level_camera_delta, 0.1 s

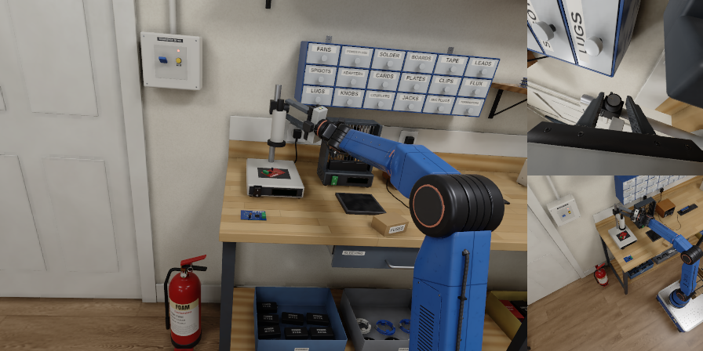R 114 236 1200, -66 -18 73, -1 97 23, 51. Camera 508, 3 40 92, 100 -8 0

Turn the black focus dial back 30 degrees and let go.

R500499499505500501469
